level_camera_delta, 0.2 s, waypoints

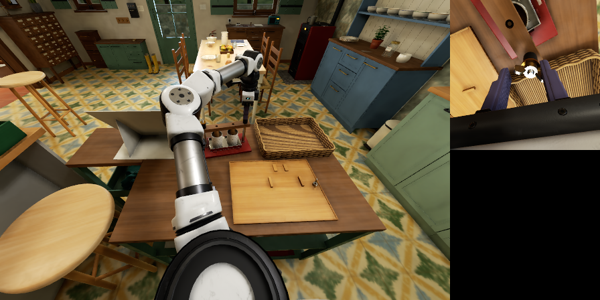R 98 403 613, 0 100 -1, 10 1 99, 42. Base. Camera 609, 0 73 68, 100 0 0

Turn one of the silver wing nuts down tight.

R521500490501487500501 B500500500
